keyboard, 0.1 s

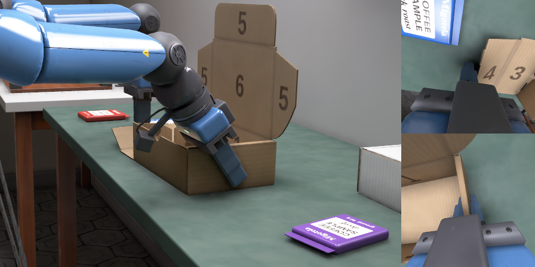R 56 273 992, 50 83 25, 44 1 -90, 13. L -117 278 1343, 0 100 0, 43 0 -91, 0. Base. Camera 300, 0 21 98, 100 -2 0

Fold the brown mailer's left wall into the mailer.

R> x4
